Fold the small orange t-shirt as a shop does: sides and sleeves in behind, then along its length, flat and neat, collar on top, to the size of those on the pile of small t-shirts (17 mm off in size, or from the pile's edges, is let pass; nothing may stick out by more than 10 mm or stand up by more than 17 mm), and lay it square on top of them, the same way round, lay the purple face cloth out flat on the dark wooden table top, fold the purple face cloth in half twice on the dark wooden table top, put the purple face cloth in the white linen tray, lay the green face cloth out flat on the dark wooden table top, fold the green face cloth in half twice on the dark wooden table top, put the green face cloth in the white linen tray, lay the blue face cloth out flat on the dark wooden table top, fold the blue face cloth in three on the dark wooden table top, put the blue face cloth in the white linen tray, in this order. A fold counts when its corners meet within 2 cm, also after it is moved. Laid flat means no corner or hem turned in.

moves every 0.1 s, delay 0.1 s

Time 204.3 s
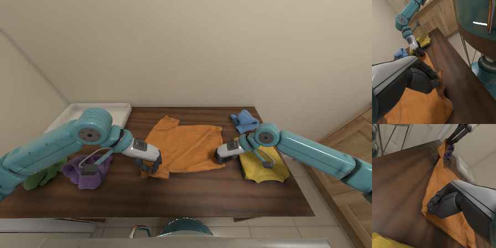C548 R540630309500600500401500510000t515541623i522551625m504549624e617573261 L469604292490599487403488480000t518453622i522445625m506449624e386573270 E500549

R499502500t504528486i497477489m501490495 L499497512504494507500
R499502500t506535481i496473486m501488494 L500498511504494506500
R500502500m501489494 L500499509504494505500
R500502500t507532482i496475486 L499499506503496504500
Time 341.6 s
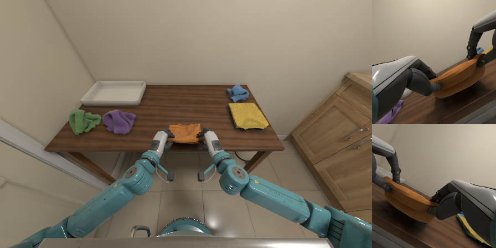C548 R516613329466573559501437578003t514539623i522555626m503558625e598599249 L484613329535573559500562422003t515464624i521447626m509445626e408605240 E500549

R500481510489500500500 L500481509490501500500
R500482509489500500500 L500482509489501500500
R500482510490500500500 L499482510489500500500
R500482511490500500500 L500482512489500500500
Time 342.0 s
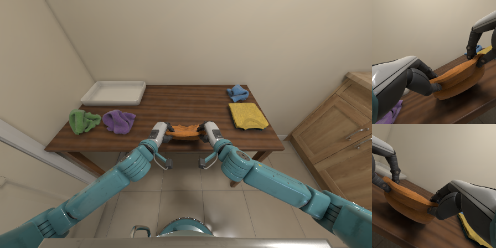C548 R516605332466581547501450587003t514539623i522555626m503558625e598595259 L484605333535581547499550413003t515464624i521447626m509445626e408602252 E500549

R500483512490500500500e497486527 L500482513490500500500
R500482513490500500500 L500483513490500500500
R500483513489500500500 L500483512490500500500
R500483512489500500500 L500482512489500500500
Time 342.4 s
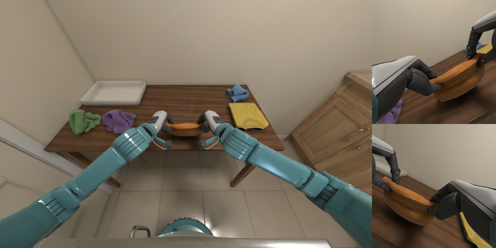C548 R516598337466587535502464593003t514538624i522555625m503558625e596589269 L485598337535587534499537407003t514464624i521447626m509445626e411598264 E500549

R500483511490500500500t506536481 L500482512489500500500
R500482511490500500500 L500482511490500500500
R500482510490500500500m502488495 L499482510490500501500
R500481509490500500500 L499481509490500500500
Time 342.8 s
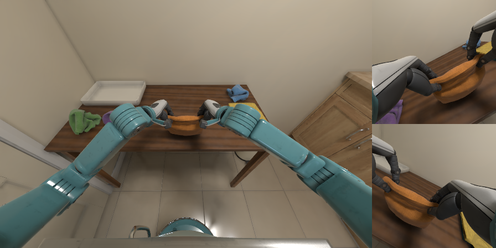C548 R516592341466591523502476597003t514538624i522555625m503558624e594585276 L485592341535591522499524403003t514464624i521447626m509445626e414594272 E500549

R500481509489500500500 L500481509490500500500
R501481509489500500500i497475487m501487494 L500481509490500500500
R500481508490500500500 L500481508489500500500
R500480508490500499500 L500480508489500500500i497526486
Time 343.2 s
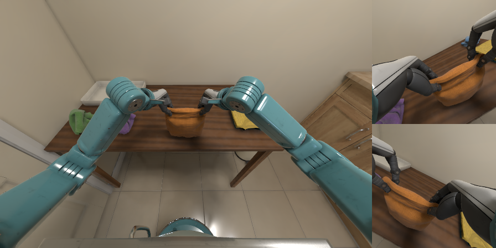C548 R516584344466594509502491600003t514538624i522554625m505557625e590578284 L485584344534594508499509400003t514464624i521448626m509445626e418587282 E500549

R500480508490500500500 L500480508490500500500e509477520
R500480507490499500500 L500481507490500500500
R500484505492500500500 L500484505492500500500
R500488504494500500500 L500488503494500500500
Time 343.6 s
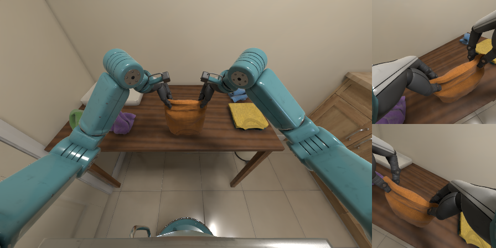C548 R516576346466594494501507600003t513537624i521553625m505557625e584570292 L485576347534594493499493400003t514464624i522448626m509445626e424577292 E500549

Rt507538480 L499493502
R500498501
hold
hold
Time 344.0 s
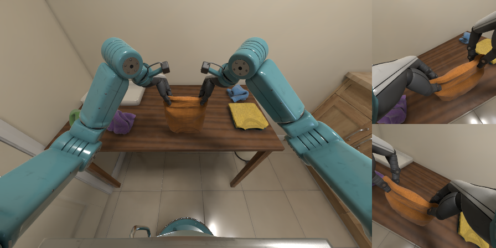C548 R516574347466594492501509600003t513537624i521553625m505557625e583568293 L485574347534594491499491400003t514464624i522448626m509445626e425575293 E500549

hold
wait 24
R500498497499500500500 L500499498499500500500
R500496495498500500500 L500497495498500500500
R500493492497500500500 L500494492497500500500
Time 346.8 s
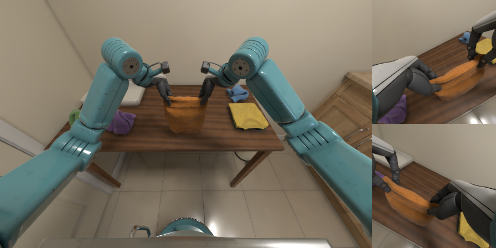C548 R516574346466593491502510599003t513537624i521554625m505557625e583568293 L485574346534593490499490401003t514464624i522448626m509445626e425575293 E500549

R500492490496499500500 L500493490496500500500e497492504
R500492489496499500500 L500492489495500500500e494490505
R500493489496500500500e502493503 L500492489495500500500e495490505
R500492489496500500500e503491503 L500492489496500500500e496491504
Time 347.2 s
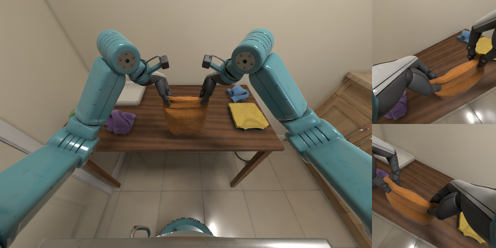C548 R516571342465593486501515599003t513537624i521554625m505557625e583567294 L485571342534593485499485401003t514464624i522448626m509445626e424573295 E500549

R501492489496500500500e504489503 L500492489496500500500e496491504
R500494490496500500500e504490502 L499494490496500500500e496491503
R500495493497500500500e503491502 L500495493497500500500e496492503
hold
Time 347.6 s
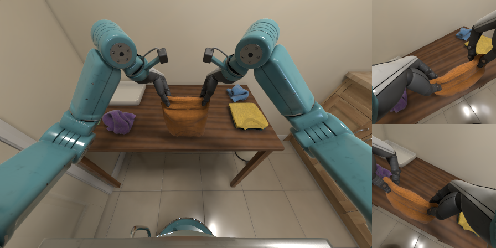C548 R516567337465592481501520598003t513537624i521553625m505557625e585562295 L485568337534592480499479402003t514464624i522448626m509445626e422568296 E500549

hold
hold
hold
hold
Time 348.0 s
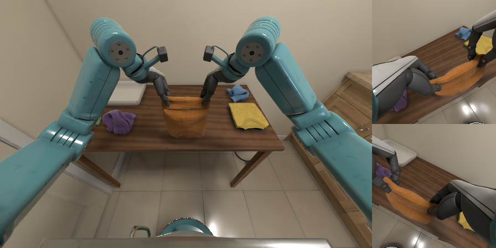C548 R516567337465592481501521598003t513537624i521553625m505557625e585562295 L485567337534592480499479402002t514464624i522448626m509445626e421568296 E500549

hold
hold
hold
B502496500
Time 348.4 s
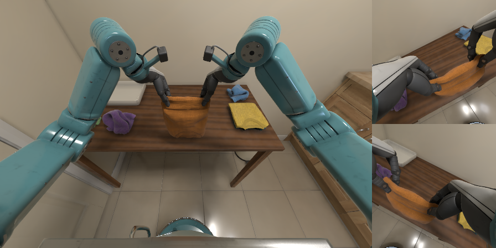C548 R516567337465592481501521598003t513537624i521553625m505557625e585562295 L485567337534592480499479402002t514464624i522448626m509445626e421568296 E500549

B506489500
B510480500
B514471500
B518463501
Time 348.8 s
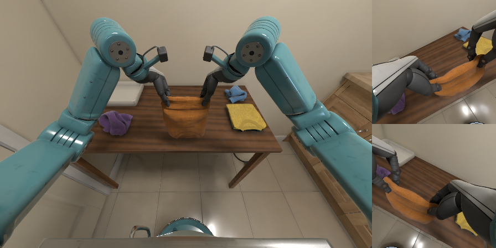C548 R516567337466592481501521598003t513537624i521553625m505557625e584562294 L485568337534592480499479402002t514464624i522448626m509445626e420568296 E500549

B522456501
B525451501
B527446501
B528442501
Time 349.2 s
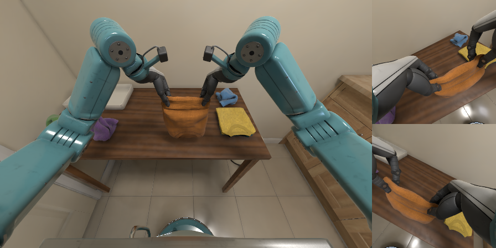C548 R516567337466592481501521598003t513537624i521553625m505557625e585562295 L485568337534592480499479402002t514464624i522448626m509445626e422568296 E500549

B529440501
B530439501
B530439501
B529441501
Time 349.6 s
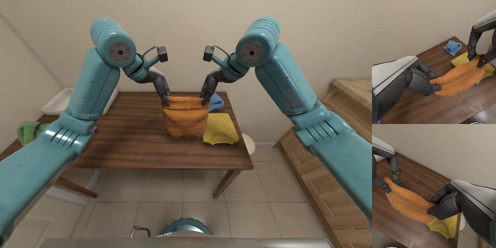C548 R516567337465592481501521598003t513537624i521553625m505557625e585562295 L485568337534592480499479402002t514464624i522448626m509445626e421568296 E500549

B528444501
B526448501
B523452500
B520458500
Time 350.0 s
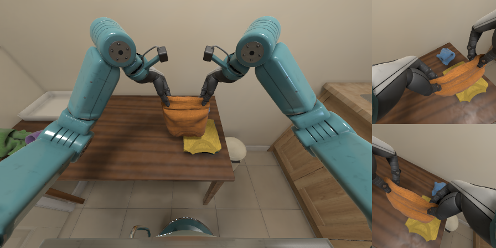C548 R516567337465592481501521598003t513537624i521554625m505557625e582562294 L485568337534592480499479402002t514464624i522448626m509445626e419568295 E500549

B517466501
B513474501
B509482500
B505490500
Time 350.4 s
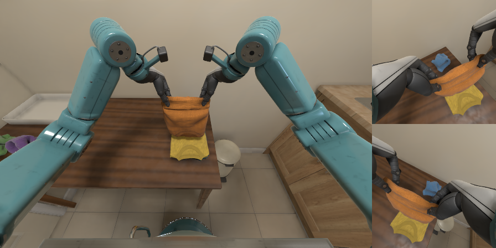C548 R516567337465592481501521598003t513537624i521554625m505557625e584562294 L485568337534592480499479402002t514464624i522448626m509445626e420568296 E500549

hold
hold
hold
hold
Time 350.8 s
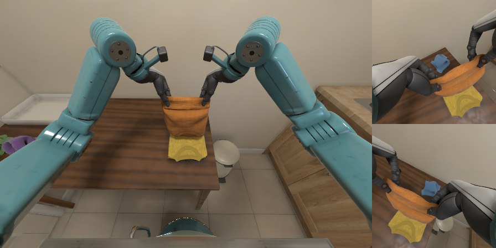C548 R516567337465592481501521598003t513537624i521554625m505557625e585562295 L485567337534592480499479402002t514464624i522448626m509445626e422568296 E500549

hold
hold
hold
hold
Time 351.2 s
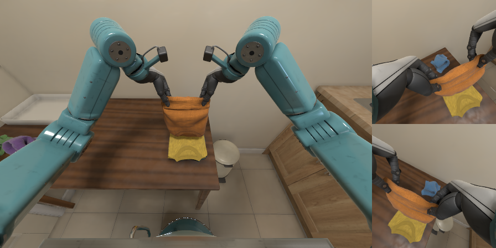C548 R516567337465592481501521598003t513537624i521554625m505557625e585562295 L485568337534592480499479402002t514464624i522448626m509445626e421568296 E500549

hold
hold
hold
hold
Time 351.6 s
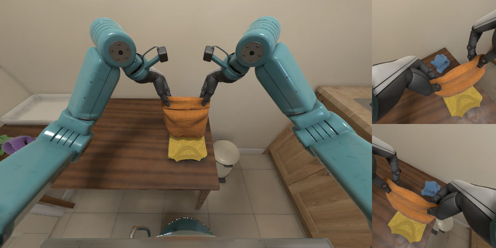C548 R516567337465592481501521598003t513537624i521554625m505557625e585562295 L485568337534592480499479402002t514464624i522448626m509445626e421568296 E500549

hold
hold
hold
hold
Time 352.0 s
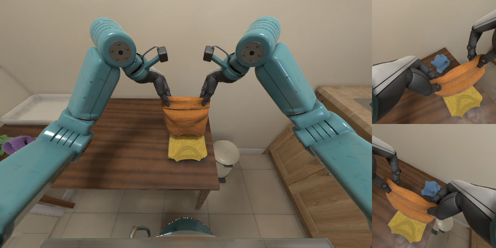C548 R516567337465592481501521598003t513537624i521554625m505557625e585562295 L485568337534592480499479402002t514464624i522448626m509445626e421568296 E500549

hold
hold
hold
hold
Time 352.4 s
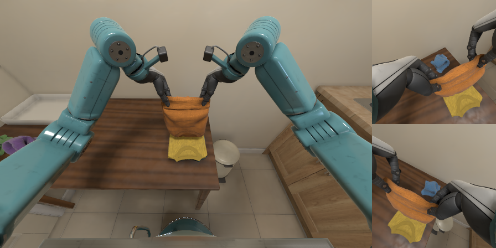C548 R516567337465592481501521598003t513537624i521554625m505557625e585562295 L485568337534592480499479402002t514464624i522448626m509445626e421568296 E500549

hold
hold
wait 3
R501500496 L501500496
R502501492499500500500e508497498 L502500492499500500500e495497500
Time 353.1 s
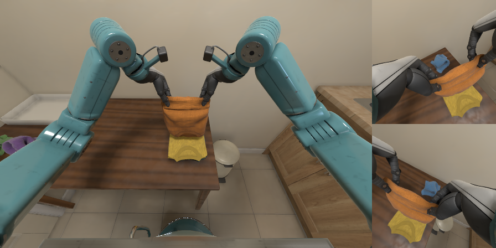C548 R516567337465592481501521598003t513537624i521554625m505557625e585562295 L485567337534592480499479402002t514464624i522448626m509445626e421568296 E500549

R503501487e513493497 L503501487e491495500
R504502484498500500500e516491496 L503502484499500500500e488493499
R504504482e517491496 L504503483498501500500e488494499
R504504482498500500500e516491495 L503503483e488493499
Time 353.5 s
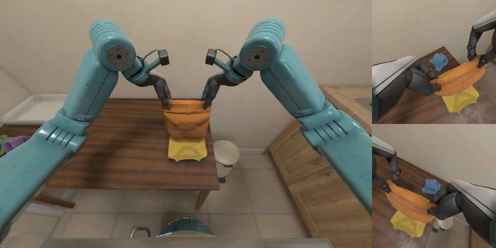C548 R517568332465592480501522598003t513537624i521554625m505557625e589560294 L486568332534592479499478402002t514464624i522448626m509445626e418567296 E500549

R503505483e514492495 L502505483498500500500e488493499
R502505483498500500500e511496496 L502505483498500500500e488493498
R502506483498500500500 L502506484e488492498
R502506484498500500500 L501506484498501500500e488492498
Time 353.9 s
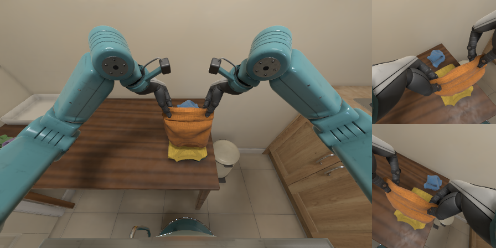C548 R518570324465591478501524597003t513537624i521554625m505557625e596557291 L487570324534591477499476403002t514464624i522448626m509445626e412563296 E500549

R501507484498500500500 L500506484e487492498
R500508484498500500500e506499497 L500507483498500500500e487492497
R500509483498500500500e509494496 L500509484497500500500e488491497
R500510484498500500500e508497496 L500510484e488492496
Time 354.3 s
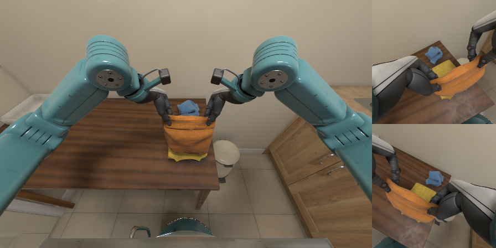C548 R518573318465591476502526596003t513537624i521554625m505557625e598558290 L487573318534591475499474403002t514464624i522448626m509445626e408560295 E500549

R500512487498500500500 L500512487498500500500e489494496
R500513492498500500500 L500513492e492499496
R500515495 L499515495
R500517497 L500517497499500500500
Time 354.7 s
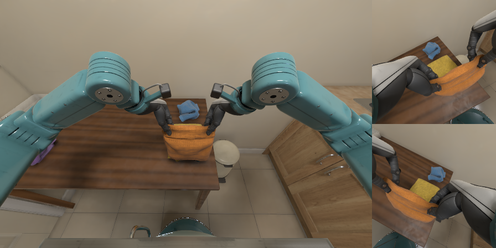C548 R518578312465590474502529596003t513537624i521554625m505557625e600559288 L487578313534590473499472404002t514464624i522448626m509445626e404559293 E500549

R500515498 L500515498
R500511499 L500511499
R500506500 L500506500
hold
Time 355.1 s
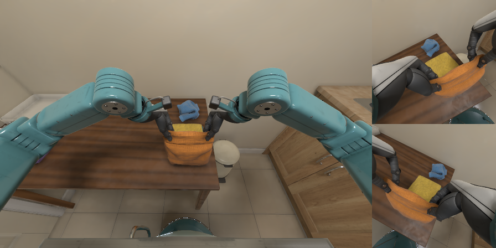C548 R518584311465590473502529596003t513537624i521554625m505557625e601562286 L487584312533590472499471404002t514464624i522448626m509445626e403561292 E500549

hold
hold
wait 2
R500500503499499500500 L500500503499500500500
R500500507498499500500 L500500507498500499500
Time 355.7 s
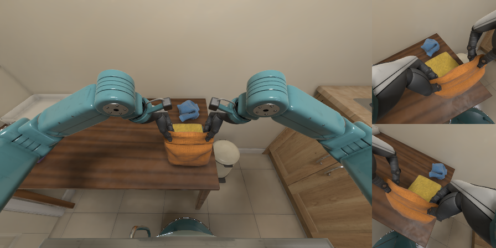C548 R518584312465590473502529596003t513537624i521554625m505557625e601562286 L487584312533590472499470404002t514464624i522448626m509445626e403562292 E500549

R500500511497500500500 L500500512497500499500
R501501514496500500500 L499501514496501500500
R501501516495500500500 L500501515495501500500
R501501516495500500500 L500501516496500500500
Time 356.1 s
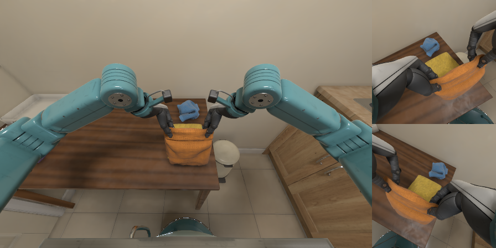C548 R519584317465588468501535594003t513537624i521554625m505557625e600562288 L487584317534588467498465406002t514464624i522448626m509446626e404561292 E500549

R500502515496500500500 L500501515496500500500
R500503515496500500500 L500502515496500500500
R500504515496500500500 L500503515495500500500
R500504515496500500500 L500504515495500500500
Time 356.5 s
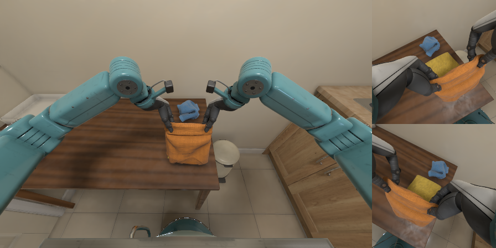C548 R519585323465586462501541591003t513537624i521553625m505557625e597561289 L487585324534586461498459409002t514464625i522448625m509446626e407561294 E500549

R500505515496500500500 L500505515496500500500
R500506514496500500500 L500506514496500500500
R500506511496500500500 L500506511497500500500
R500504508 L500505508498500500500
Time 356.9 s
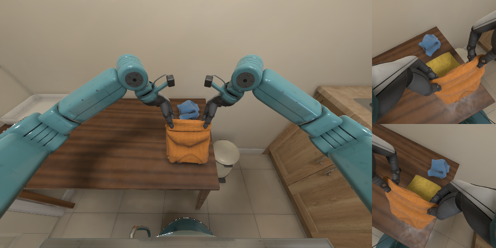C548 R519588328465583457501546589003t513537624i521553625m505557625e594561291 L487587329533583456498454411002t514464625i522448625m509446626e410561295 E500549

R501502505499500500500
hold
R500500500 L499500500
L499500501
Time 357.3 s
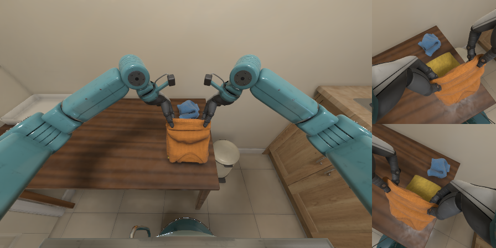C548 R519588330465583456501547588003t513537624i521553625m505557625e594561291 L487588330533583456498453412002t514464625i522448625m509446626e410561295 E500549

hold
hold
hold
R500499502 L500498502499500500500
R500497505 L500497504
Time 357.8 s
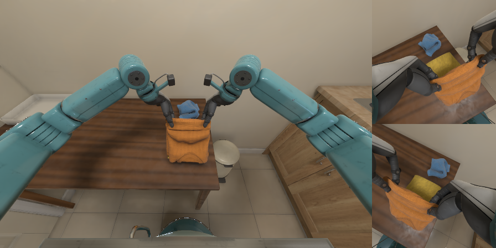C548 R519588330465583456501547588003t513537624i521553625m505557625e594561291 L487588331533583455498453412002t514464625i522448625m509446626e410561295 E500549

R500496508 L501496508
R500496509 L501496510
R500498510499500500500 L500497511
R500499511 L500499511499499500500
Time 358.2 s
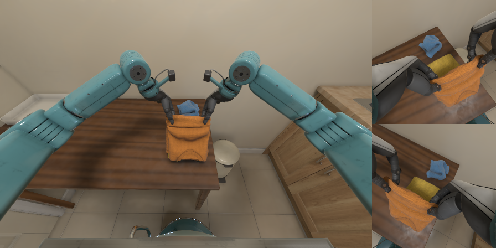C548 R519587333465583456501547588003t513537624i521553625m505557625e592560293 L487587334533583455498453412002t514464625i522448625m509446626e412559297 E500549

R500501512498500500500 L500501511498499500500
R500502512498500500500 L500502511498500500500
R500502509 L500502510498500500500
R500502506499500500500 L500502507
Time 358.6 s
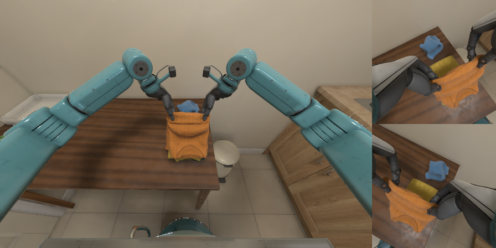C548 R519587338465582454501549587003t513537624i521553625m505557625e590559294 L487587338534582453499450413002t514464625i522449625m509446626e414559298 E500549

R500502503 L500501503
R500501501
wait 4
L499500500
hold
hold
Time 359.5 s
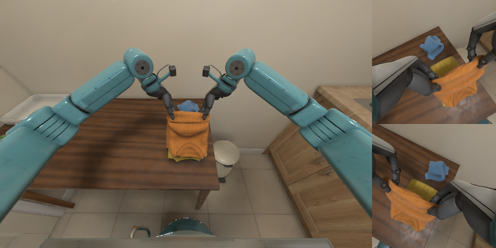C548 R519588339465581454501550587003t513537624i521553625m505557625e589559295 L487587339534581453499450413002t514464625i522449625m509446626e415558298 E500549

hold
R500496499501500500500 L500496498501501500500
R500492497502500500500 L500492496502501500500
R501487494504500500500 L500488494504500500500
R501485491506500500500 L500486492506500500500
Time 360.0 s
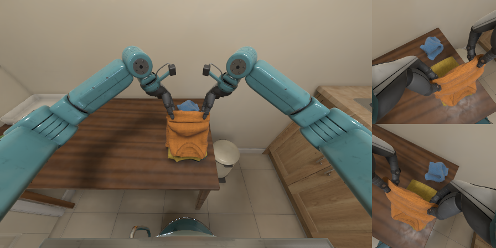C548 R519585338465583456501547588003t513537624i521553625m505557625e590558294 L487585338533583455499453412002t514464625i522449625m509446626e414558298 E500549

R500484489506500500500 L500485489507500500500
R500485488506500500500 L500486487506501500500
R500487487505500500500 L499488487505501500500
R500490485505500500500 L499489486504500500500e490496497
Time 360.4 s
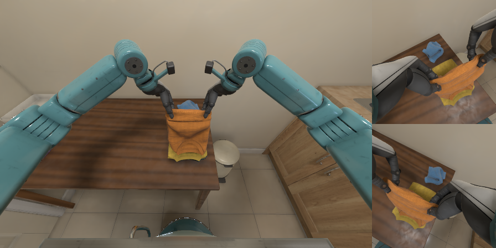C548 R519579333465587464502539592003t513537624i521553625m505557625e593557293 L487579333533587463498461408002t514464625i522448625m509446626e411556297 E500549

R500491483504500500500e510496496 L500490483504500500500e491495497
R500491482503500500500 L500491481503500500500
R500491480503500500500 L500492480503500500500
R500493479503500500500 L500493479503500500500
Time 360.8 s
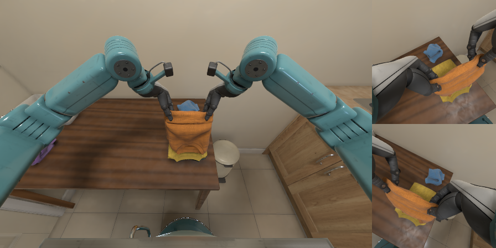C548 R519575326465589469502533594003t513537624i521554625m505557625e596556292 L487575326534589468499466406002t514464625i522448625m509446626e407555296 E500549

R500495478503500500500 L500495478503501500500
R500497478502499500500 L500496478502501500500
R500499478501499500500i498475487 L500498479501500500500
R500500479 L499501479
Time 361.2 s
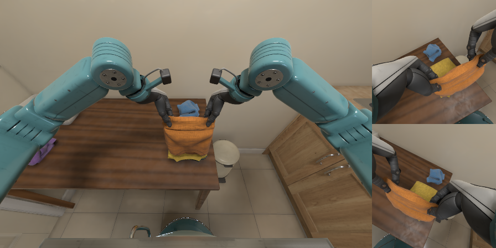C548 R518574317465590473502530595003t513537624i521554625m505557625e599556290 L487574317534590471498470405002t514464625i522448626m509446626e405555295 E500549

R500502478500500500500 L499503478500500500500
R500504478 L500504477
R500506479 L500506478
R500508481 L500508481
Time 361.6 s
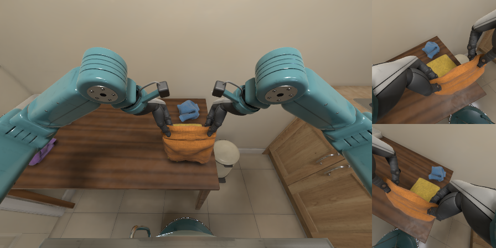C548 R518575308465590473502529596003t513537624i521554625m505557625e600558289 L487576308534590472498470404002t514464625i522448626m509446626e404557294 E500549

R500509485 L500509486
R500511490 L500511490
R500516493 L500515493
R500519494 L500518494
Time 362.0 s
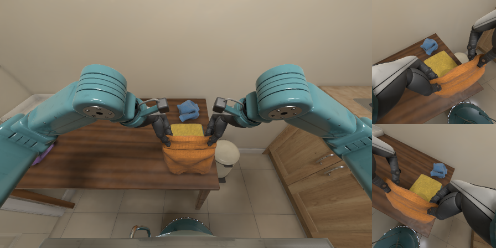C548 R518579303465590473502530595003t513537624i521554625m505557625e601559288 L487579303534590471498470405002t514464625i522448626m509446626e403559293 E500549

R500517496 L500518496
R500513498 L500514498
R500508499 L500508500
R501503500
